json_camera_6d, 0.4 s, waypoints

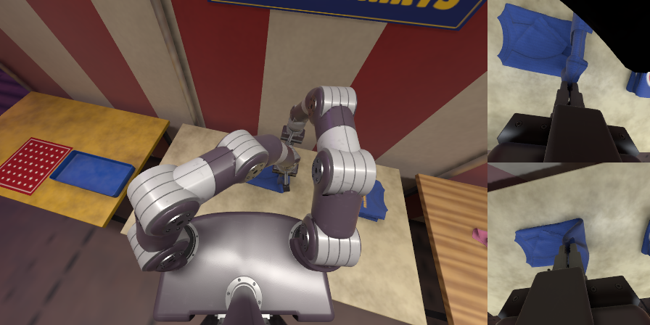R 218 -77 886, 1 49 87, 96 23 -14, 8. L 178 51 810, 14 31 94, 96 18 -20, 7. Base. Head 0 60. Camera 918, 0 -50 -87
{"right": {"position": [0.218, -0.077, 0.886], "rotation": [0.271, -0.838, 0.474, 0.963, 0.233, -0.139], "gripper": 0.008}, "left": {"position": [0.178, 0.051, 0.810], "rotation": [0.232, -0.934, 0.270, 0.963, 0.182, -0.199], "gripper": 0.007}, "base": [0.000, 0.000, 0.000], "head": [0.001, 1.049]}

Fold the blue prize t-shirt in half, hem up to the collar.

{"right": {"position": [0.183, -0.071, 0.918], "rotation": [0.270, -0.836, 0.477, 0.963, 0.236, -0.130], "gripper": 0.007}, "left": {"position": [0.144, 0.057, 0.842], "rotation": [0.225, -0.937, 0.266, 0.960, 0.167, -0.225], "gripper": 0.007}, "base": [0.000, 0.000, 0.000], "head": [0.002, 1.049]}
